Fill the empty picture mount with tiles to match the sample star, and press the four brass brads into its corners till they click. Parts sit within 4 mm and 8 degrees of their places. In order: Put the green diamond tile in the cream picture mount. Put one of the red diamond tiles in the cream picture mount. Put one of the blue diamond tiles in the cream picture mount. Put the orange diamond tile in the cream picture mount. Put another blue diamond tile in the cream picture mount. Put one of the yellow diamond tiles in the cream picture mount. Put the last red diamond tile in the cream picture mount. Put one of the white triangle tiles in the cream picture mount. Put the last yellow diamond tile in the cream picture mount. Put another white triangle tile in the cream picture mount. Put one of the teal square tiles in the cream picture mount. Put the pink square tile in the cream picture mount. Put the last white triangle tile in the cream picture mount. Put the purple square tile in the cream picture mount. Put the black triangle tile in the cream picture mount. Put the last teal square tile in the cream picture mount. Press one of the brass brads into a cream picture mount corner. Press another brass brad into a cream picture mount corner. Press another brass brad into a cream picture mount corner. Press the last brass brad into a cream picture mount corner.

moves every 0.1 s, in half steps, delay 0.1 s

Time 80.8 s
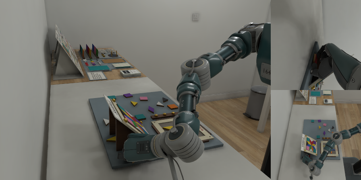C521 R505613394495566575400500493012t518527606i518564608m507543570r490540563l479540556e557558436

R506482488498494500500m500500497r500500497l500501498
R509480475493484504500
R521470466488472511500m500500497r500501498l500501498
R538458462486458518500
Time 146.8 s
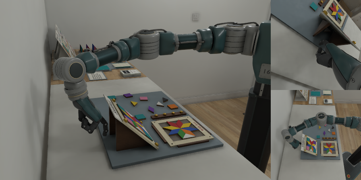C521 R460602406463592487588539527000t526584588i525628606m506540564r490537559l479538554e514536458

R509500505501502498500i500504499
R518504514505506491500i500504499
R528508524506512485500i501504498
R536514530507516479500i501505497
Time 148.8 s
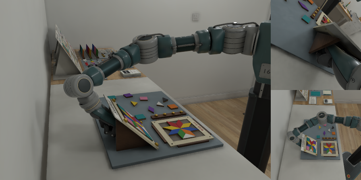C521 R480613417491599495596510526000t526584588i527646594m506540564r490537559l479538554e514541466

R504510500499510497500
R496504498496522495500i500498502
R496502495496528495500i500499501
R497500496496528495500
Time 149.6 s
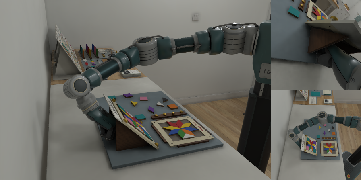C521 R479616416494599492600506496000t526584588i527644597m506540564r490537559l479538554e514544470

R504500497495528497500
R503500499494526499500
R504500497496516500500
R503498499
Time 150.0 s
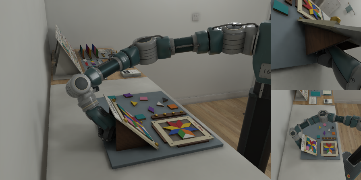C521 R479617415493599489596504474000t526584588i527644596m506540564r490537559l479538554e514545475

R504498500498500499500
hold
hold
R499490502
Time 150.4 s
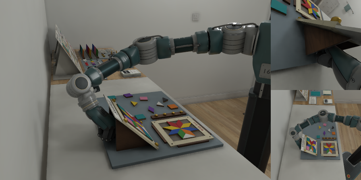C521 R479617415494599488596503473000t526584588i527644596m506540564r490537559l479538554e514545476

R494480503e498490490
R484476501497498505500
R472476497496498512500
R462472496494496515500
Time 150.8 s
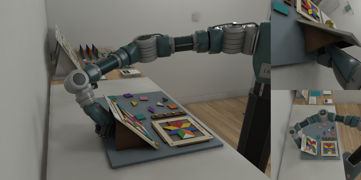C521 R476613415491599487596505474000t526584588i527644596m506540564r490537559l479538554e514543475

R452466493493496519500
R444464491492498523500
R446466487497496528500
R466466475506484532500
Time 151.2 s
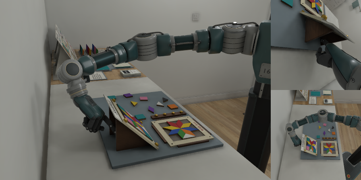C521 R463606413477596482595518476000t526584588i527644596m506540564r490537559l479538554e514541472

R486466461514472534500
R496468446514468534500
R499474441512470529500
R503488452509478518500
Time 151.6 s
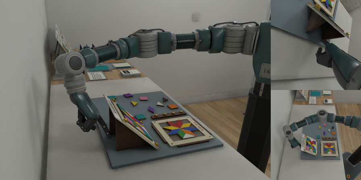C521 R459600403459589483591542497000t526584588i527644596m506540564r490537559l479538554e513537466

R503502468505488507500e505496455
R503506486503494504500
R505500496
R506498501500500500500
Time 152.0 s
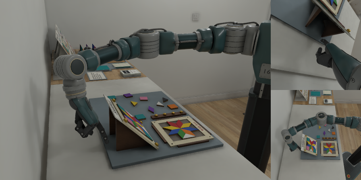C521 R458600397455587482588547507000t526584588i527644596m506540564r490537559l479538554e514535458

hold
hold
Rm500499505
Rm500500508
Rm500501508
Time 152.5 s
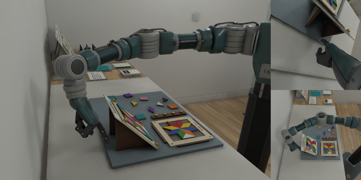C521 R458600397455588482588547507000t526584588i527644596m506540565r490537559l479538554e514535458

Rm500501508
Rm500502508
Rm500503508
Rm499503509
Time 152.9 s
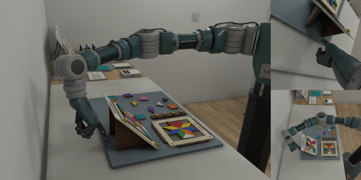C521 R458600397455588482588547507000t526584588i527644596m506541577r490537559l479538554e514535458

Rm499504508
Rm500505508
Rm500505508
Rm500506508
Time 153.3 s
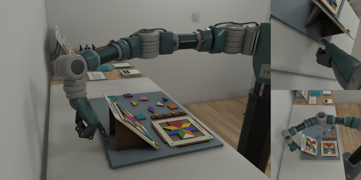C521 R458600397455588482588547507000t526584588i527644596m505545586r490537559l479538554e514535458

Rm500507508
R503496504500502500500m500507508
R496492516499508497500m500508507
R488488532498516495500m500509507
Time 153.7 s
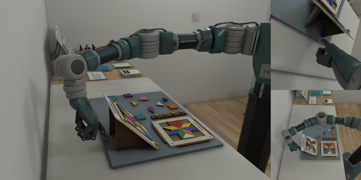C521 R458599397455588482588546506000t526584588i527644596m505554598r490537559l479538554e514535458

R486488556500526491500m500509507
R495492574505528487500m500510506
R521512563508508480500m500510505
R549530539509484473500m500511505
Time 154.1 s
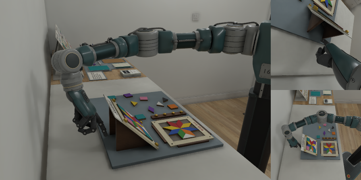C521 R456598408459591490591540492006t526584588i527644596m505566608r490537559l479538554e513535464

R562540519508480472500m500511504
R560540511505486473500m500512504
R550534508502492479500m500512503
R537524506501496485500m500513502
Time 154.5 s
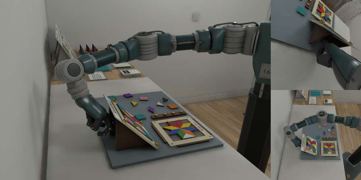C521 R468606414479597492598521503013t526584588i527644596m505580614r490537559l479538554e513539466

R521512504502500492500m500513501
Rm500513500
Rm500513500
Rm500513499
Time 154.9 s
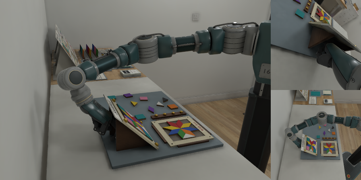C521 R472610415486599493599514505022t526584588i527644596m505597616r490537559l479538554e514541465

Rm499513498
Rm499511498
Rm500508499
Rm500506500
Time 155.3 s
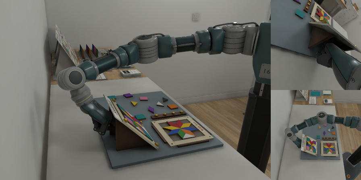C521 R472609415486599493599514505030t526584588i527644596m504614614r490537559l479538554e514541465

Rm500505500
Rm500504500
Rm500504500
Rm500504500
Rm500504500
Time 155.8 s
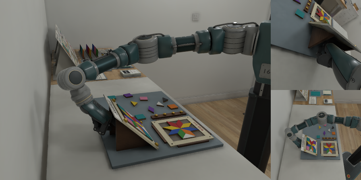C521 R472609415486599493599514505035t526584588i527644596m504623614r490537559l479538554e514541465

Rm500504500
Rm500504500
Rm500504500
Rm500504499
Rm500505499
Rm500505499
Rm500504499
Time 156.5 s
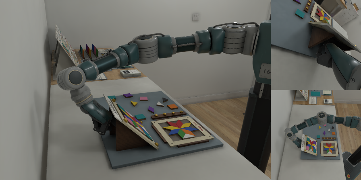C521 R472609415486599493599514505040t526584588i527644596m504632613r490537559l479538554e514541465

Rm500505498
Rm500505498
Rm500504498
Rm500504498
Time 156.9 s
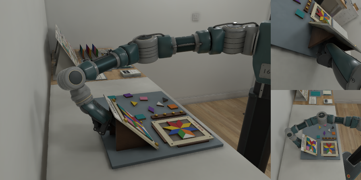C521 R472609415486599493599514505044t526584588i527644596m504641611r490537559l479538554e514541465

Rm500504498
Rm500504498
Rm500504498
Rm500504498
Rm500504497
Rm500505496
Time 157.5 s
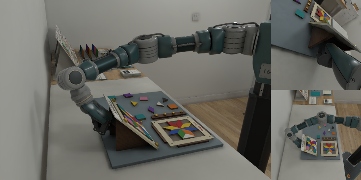C521 R472609415486599493599514505047t526584587i527644596m504648607r490537559l479538554e514541465

Rm500505496
hold
hold
Rm500501498
Rm500502498
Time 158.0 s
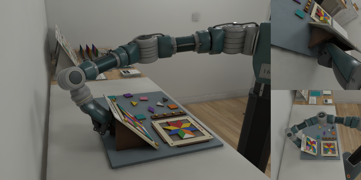C521 R472609415486599493599514505050t526584588i527644596m504654602r490537559l479538554e514541465

Rm500503496
hold
Rm500499501
hold
Rm500498503
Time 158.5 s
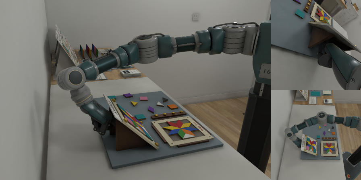C521 R472609415486599493599514505051t526584588i527644596m504655600r490537559l479538554e514541465

R506498501498498499500
R519502503499494493500
R529508504501492485500m500501498
R534512504498488486500e501506489
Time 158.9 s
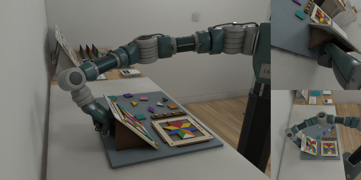C521 R475610415490599492599510508050t526584588i527644596m504654602r490537559l479538554e514542465

R534514504496486491500m500503496
R532510503497490496500
R528508503498494499500
R522512505
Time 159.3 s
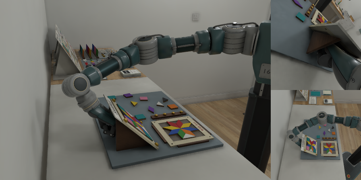C521 R481613415497599490599505515051t526584588i527644596m504655600r490537559l479538554e514542467

R513514509
R499508506499506502500
R488500498499510502500
R484496496499514502500
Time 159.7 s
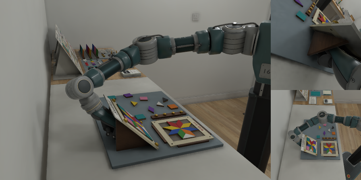C521 R482615416496599489599506513051t526584588i527644596m504655600r490537559l479538554e514543470

R485496494500514504500
R484496496500514504500m500501499
R482494495500514504500m500502497
R482494495500514504500m500501498
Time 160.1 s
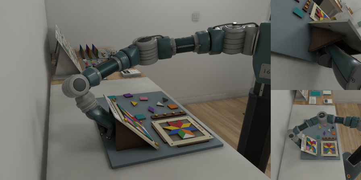C521 R478615415493599490600507504051t526584588i527644596m505656599r490537559l479538554e514543468

R486494497500512504500m500499501
R494496499499508502500m500496505
R500498500m499493508
Rm497492509
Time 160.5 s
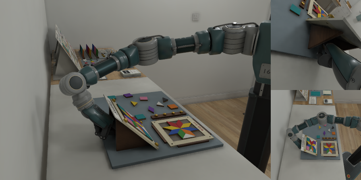C521 R475614414490599490599509496051t526584588i527644596m506656599r490537559l479538554e514543467

Rm496491509
R500498500m496490510
R493492501m496490509
R484484501500502504500m496492508
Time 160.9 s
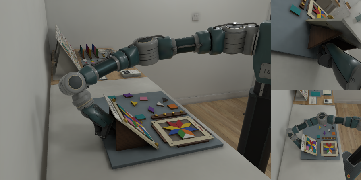C521 R474614415491599490600508496049t526584588i527644596m504651604r490537559l479538554e514543466

R477478501499502511500m498498503
R472472501496502516500m502504497
R462462500491504522500m503507493
R452454497486506527500
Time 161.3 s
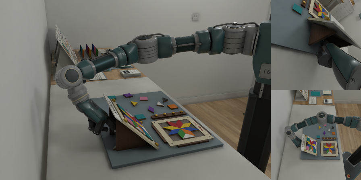C521 R469610414485598489599515495047t526584588i527644596m501648608r490537559l479538554e514541466

R448450482479510527500m501503496
R454450462477510526500e501478507
R486464436493504526500m501501499
R518480419511500522500
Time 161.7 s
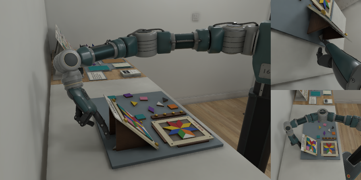C521 R456599408463590477593534485049t526584588i527644596m504653602r490537559l479538554e513537470

R529496427516498517500
R524504454512498511500
R516506483506498505500
R508502497
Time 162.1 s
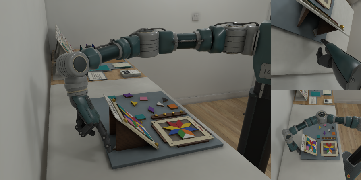C521 R460598395454587486589545491050t526584588i527644596m504654602r490537559l479538554e513535461

hold
hold
R507494495498504504500
R513490489496508507500
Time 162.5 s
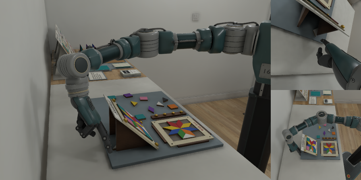C521 R460599395453587486588546490050t526584588i527644596m505654602r490537559l479538554e514535461

R511490492
R505494498497502501500
hold
hold
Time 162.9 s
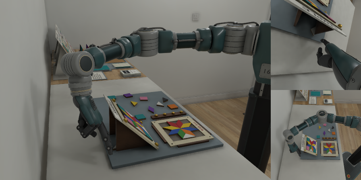C521 R461597393450585486586548486050t526584588i527644596m505654602r490537559l479538554e513535463

R493496517
R484496535503498499500
R477504560504482493500
R479514575504466484500
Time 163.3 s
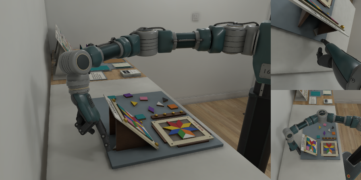C521 R458597398451586485587547489050t526584588i527644596m505654602r490537559l479538554e513535465

R512520567508470477500
R550522547513484475500
R556520527510496480500
R542516515505502487500e498502508
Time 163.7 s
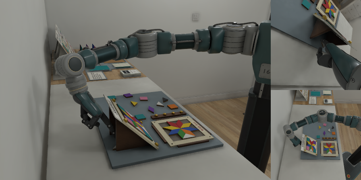C521 R463602411470594483594532507050t526584588i527644596m505654602r490537559l479538554e513537467

R523510508502502492500
hold
hold
hold
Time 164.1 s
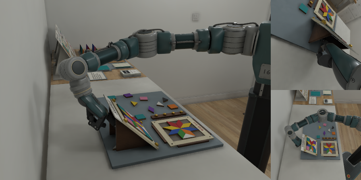C521 R467604412474595485596527507050t526584588i527644596m505654602r490537559l479538554e513537470

R504510502
R503522504500502500500
R502524501
R502518501
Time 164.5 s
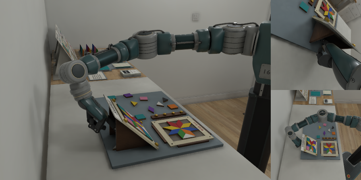C521 R467606412474595485596527506050t526584588i527644596m505654602r490537559l479538554e513538469

R497508496498500504500
R491496491499500506500
R489492487501500507500
R489490487500500509500
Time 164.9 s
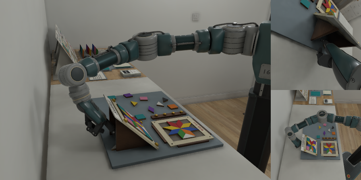C521 R465609411472595484595530506050t526584588i527644596m505654602r490537559l479538554e513539468

R488490489498500508500
R489492490498502508500
R494494495
hold
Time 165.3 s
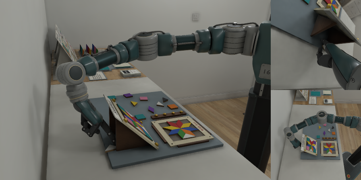C521 R461607408466593484594535505050t526584588i527644596m505654602r490537559l479538554e513538465

hold
hold
R504490502
R502482501
R495482506496500503500
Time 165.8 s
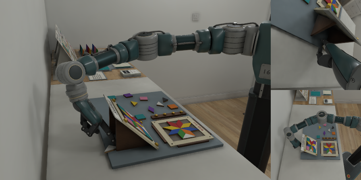C521 R461606408466593484593535505050t526584588i527644596m505654602r490537559l479538554e513538465

R485484512494502503500
R477486513491504504500
R478488507490506506500
R489492503
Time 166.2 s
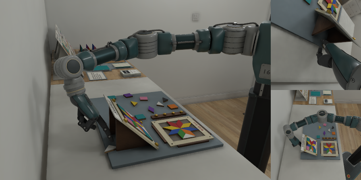C521 R457603410464591481593537502050t526584588i527644596m505654602r490537559l479538554e513537467

hold
hold
hold
Rt498487510i494485514m499477517r500503507l500501505
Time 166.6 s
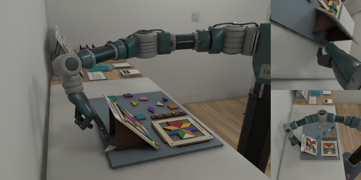C521 R456602410462590479592539499050t526584588i527644596m505654602r490537559l479538554e513537467

Rt493454519i488447527m499424520
Rt491442516i490444516m501398485l500501504
R504498500500502500500t493456508i495459500m503423452
R508496497499510497500i500481487
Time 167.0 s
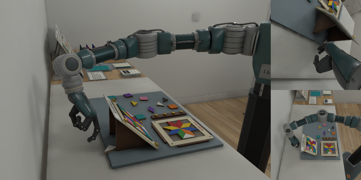C521 R456602410462590479592539499025t520545606i516597621m504574619r490540565l479539559e513537467

R515496492501520494500i501488491
R523494487507532490500i502490495
R530494482511542483500t500504499i500499502m500500498r500500499l500500499
R537496481511548479500t500499500i500498499m500500499r499500500l501500500
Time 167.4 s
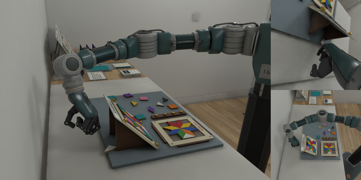C521 R458602409463592487593535486020t517523607i516574608m507543575r490540566l479539559e513537467

R542500479512552477500t500501499i501494497l501500500e500500473
R545506478511552474500t500506498i502488494m500500497r500500498l500500498
R548512478508552472500t500499500i500498500m499500500r500500501l500500501
R547520479503552472500i499504502m500500501r500500501l500500501
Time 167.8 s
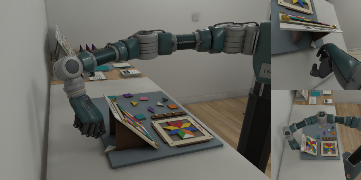C521 R466602405479597507586522454013t517526605i518567606m507543573r490540565l479539559e514537462

R545520483501550471500
R546520490500546473500
R547518495499538477500
R542514506498528483500
